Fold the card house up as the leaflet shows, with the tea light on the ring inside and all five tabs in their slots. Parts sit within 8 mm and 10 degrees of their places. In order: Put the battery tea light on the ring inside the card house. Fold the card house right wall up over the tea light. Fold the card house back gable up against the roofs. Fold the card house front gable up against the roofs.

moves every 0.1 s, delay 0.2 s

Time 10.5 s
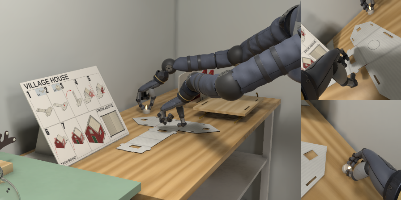C514 R492624739498600501403498522015t515531623i524562625m506559623r490540565l478539559e593562724 L519625660500600500588500453030t516484607i516422607m506456574r490459566l478461560e558565571

Rr500500497
Rr500500497l501500498
Rr500500497l500500498
hold
Rr500501497l500500498
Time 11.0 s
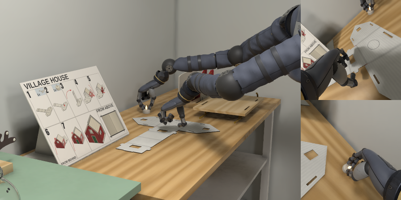C514 R492624739499600501403499522012t515531623i524561625m506555623r490540561l479540555e593563724 L519625660500600500588500453030t516484607i516422607m506456574r490459566l478461560e558565571

hold
R501513501t501509498i499494498m500501500r500501497l500501498
R501509501t501508498l500501498
R501500501r500501498
R501490501r500501499l500501499
R500483500t502509498i499493498l500501499
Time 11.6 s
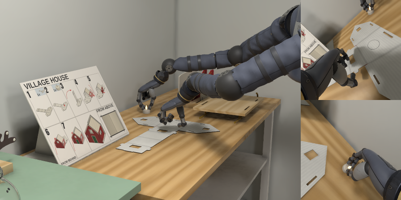C514 R492624739500600500403500522012t514532623i524562625m506556623r490541557l478541552e594562724 L518625660500600500588500453030t516484607i516422607m506456574r490459566l478461560e558565571

R500481499i499496499m500499500r500502499
R500489499t501504499
R500497500t499492503i501506502m501505502r500498507l501498506
hold
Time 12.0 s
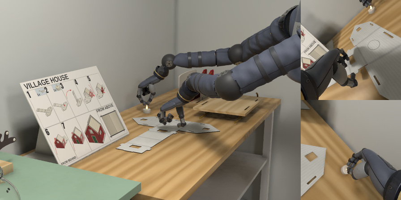C514 R492618739500600501403500522000t516541621i523555623m506556623r490543556l478542551e595560726 L518625660500600500588500453030t516484607i516422607m506456574r490459566l478461560e558565571

Rr500498506
Rm500502501r500500503
R500498499t500494500i500506500m500506500r500500502l500500502
R500495500t500486500i500514500m500514500r500500502
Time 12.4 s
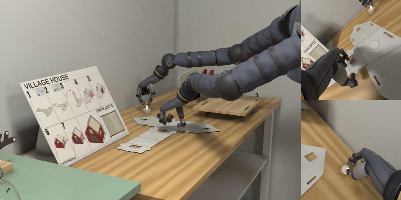C514 R492618739500600501403500522014t515532624i524561625m507561625r490540563l479540557e595560726 L518625660500600500588500453030t516484607i516422607m506456574r490459566l478461560e558565571

R500492500t500479500i500522500m500522500r500500502 L500500500
R500491500t500478500i500522500m500522500l500500501
R500490499
R500490500
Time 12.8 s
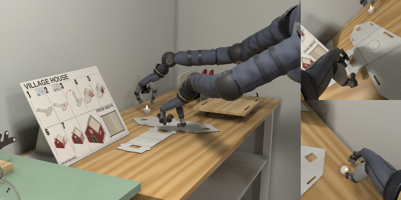C514 R492616739500600501403500522046t515517624i524578626m507578625r490540565l478540559e595560727 L518625660500600500588500453030t516484607i516422607m506456574r490459566l478461560e558565571

R500492500l501499501
hold
hold
hold
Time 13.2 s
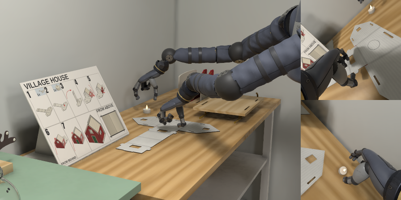C514 R492612739500600501402500522067t515506624i524588625m507588625r490540566l479539560e595559728 L518625660500600500588500453030t516484607i516422607m506456574r490459566l478461560e558565571

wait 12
R501506500t500507500i500494500m500494500
R501513501t500513500i500488500m500488500
R501521502i500488500m500488500
R500526502t500511500i500488500m500488500
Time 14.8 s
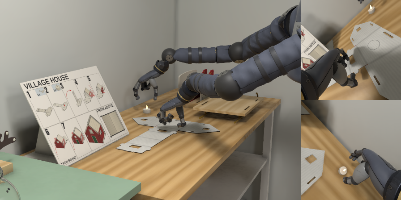C514 R492614739500600501403500522062t515509624i524585625m507585625r490540566l479539560e595559727 L518625660500600500588500453030t516484607i516422607m506456574r490459566l478461560e558565571

R500526501t500510500i500488500m500488500
R500521501t500509500i500488500m500489500
R501514500t500509500i500490500m500490500
R501509500500500500500t500498500m500501500
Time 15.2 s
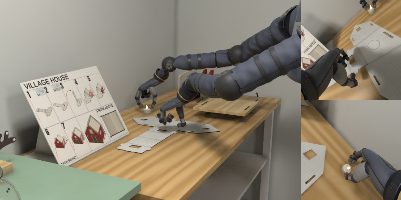C514 R492625740500600500402500522032t515523624i524569625m507570625r490540566l479539560e594563724 L518625660500600500588500453030t516484607i516422607m506456574r490459566l478461560e558565571

Rt501505499i499499499m499499499l500500499
Rt501511497i499498498m499496498r500500497l500500498
Rt501515497i499498499m500494498l500500497
Rt501515497i499496499m500493498l501500497
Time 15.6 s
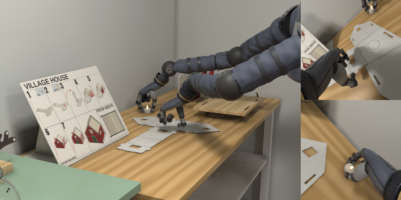C514 R492628740500600500403500522029t515522625i524564625m506568625r490540566l479539559e593564723 L518625660500600500588500453030t516484607i516422607m506456574r490459566l478461560e558565571

Rt501514497i499495499r500500497
R500501500l501501497
Rr500500497
Rt500513497r500500497l500500498
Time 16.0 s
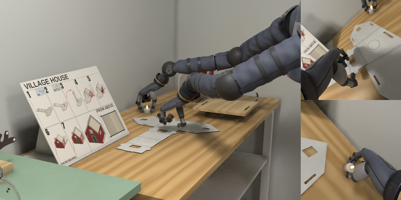C514 R492628740500600500403500522028t515524624i524565625m506568625r491540561l480539556e593564723 L518625660500600500588500453030t516484607i516422607m506456574r490459566l478461560e558565571

Rl500500498
Rr499501497l500500498
R500499500
R500495500
R500486500t500511497i499496499m500493498r500501499l500501499
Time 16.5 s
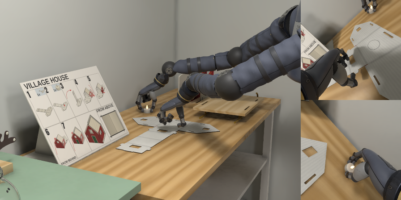C514 R492628740500600500403500522028t515524624i524565625m506568625r490540558l479540553e593564723 L518625660500600500588500453030t516484607i516422607m506456574r490459566l478461560e558565571

R500478500t500509498i500497499m500494498
R500478500r500501499
R500483500r500501499l500501499
R499491500
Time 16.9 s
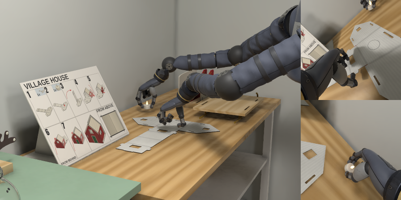C514 R493620740500600500403500522028t515524624i524565625m506568625r490541557l479541552e595561726 L518625660500600500588500453030t516484607i516422607m506456574r490459566l478461560e558565571

hold
R500499500
hold
hold
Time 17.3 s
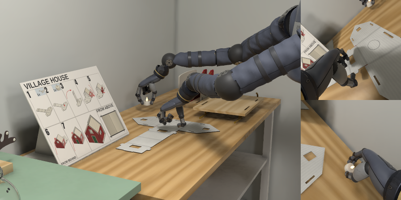C514 R492618740500600500402500522028t515524624i524565625m506568625r490542556l478542551e595561726 L518625660500600500588500453030t516484607i516422607m506456574r490459566l478461560e558565571

L500503500
L500507500
L500512500
L500514500
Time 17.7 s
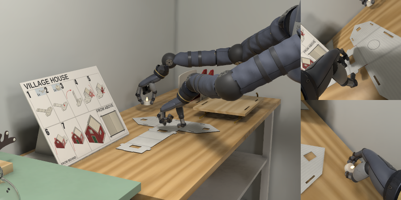C514 R492618740500600500403500522028t515524624i524565625m506568625r490542556l478542551e595561726 L518627660500600500588500453030t516484607i516422607m506456574r490459566l478461560e558566571

L501512500
L501509499
L500506500
L500504500
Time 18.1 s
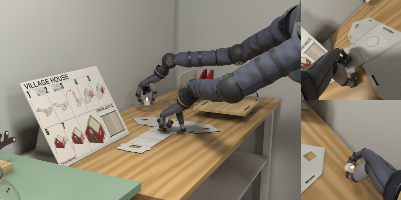C514 R492618740500600500403500522028t515524624i524565625m506568625r490542556l478542551e595561726 L518632660500600499588500453030t516484607i516422607m506456574r490459566l478461560e560568572

hold
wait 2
Lt501496499i500505500
Rt499509498r499501500
Lt501496499
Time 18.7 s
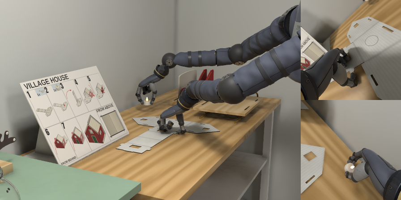C514 R492618740500600500403500522028t515524624i524565625m506568625r490542556l478542551e595561726 L518633660500600500588500453030t516484607i516422607m506456574r490459566l478461560e560568572

Lt501496500i501505501
hold
Lt500497500i500504500
Lt500499499i500502499r500500499
Lt499498499i500503499m500500498r500500497l501500498
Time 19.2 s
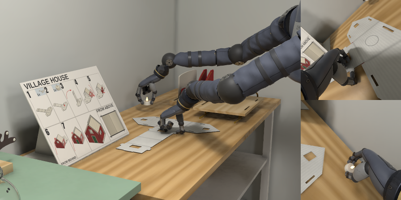C514 R492618740500600500403500522028t514524624i524565625m506568625r489543556l478542551e595561726 L518633661500600500588500453023t517480607i517428608m506456574r490459566l478461560e560568572

Lt500498499m500500497
Lt500496499i501505499m500500497r500500497l501500497
Lt500495499i501506499m500500497r500500497
Lm500500497l500500497
L500500500t500494498i501507498m500500497r500500497
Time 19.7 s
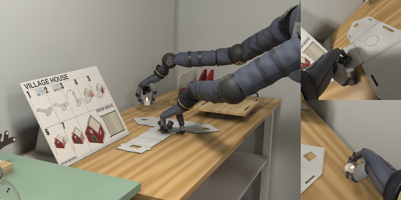C514 R492618740500600500403500522028t514524624i524565625m506568625r489543556l478542551e595561726 L518633660500600500588500453023t517480606i517428607m506456571r490460563l479461557e560568572

L500499500
L500498500t500492498i501509498m500500497r500499497l501499498
hold
L500498499
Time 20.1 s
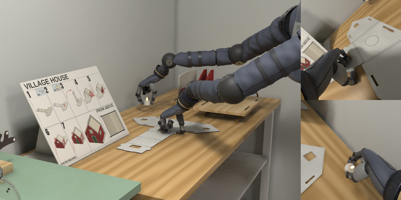C514 R492618740500600500403500522028t514524624i524565625m506568625r489543556l478542551e595561726 L518633660500600500588500453023t517480607i517428607m506456568r490460560l479461555e560568572

Lm500500497r500499498l500499498
L500499500
hold
Lm500499499r499499499l500499499
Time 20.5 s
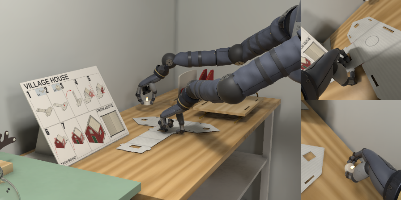C514 R492618740500600500403500522028t514524624i524565625m506568625r489543556l478542551e595561726 L518632660500600500588500453023t517480607i517428608m506456564r490459558l479459552e560568572

L501499499500499500500
L503499495500498500500
L506500490500497500500
L508500485500496500500
L511500480500494500500
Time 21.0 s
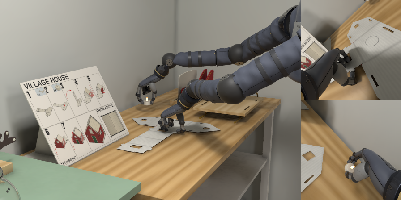C514 R492618740500600500403500522028t514524624i524565625m506568625r489543556l478542551e595561726 L519632659500600500589500455023t517480607i517428608m506455563r490458556l478458551e560569570

L514500475500492500500e500506477
L516500473500491500500e501506475
L517500472500492500500e503507475
L516500474500492499500e504507478
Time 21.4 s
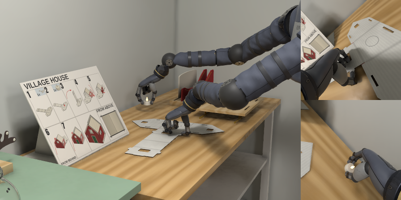C514 R492618740500600500403500522028t514524624i524565625m506568625r489543556l478542551e595561726 L524632650500600500593500464023t517480607i517428608m506455563r490458556l478458551e560572560

L513501478500493499500e504505482
L509500484499495500500
L506500489499497500500
L504500493
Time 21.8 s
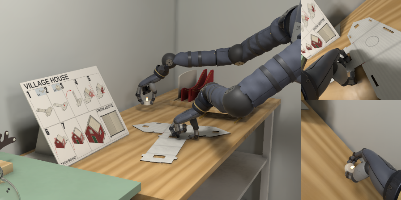C514 R492618740500600500403500522028t514524624i524565625m506568625r489543556l478542551e595561726 L530632640500600501596500474023t516480607i517428608m506455563r490458556l478458551e562574553

L502500497500499500500
hold
Rt501509498i499498500m500493497
hold
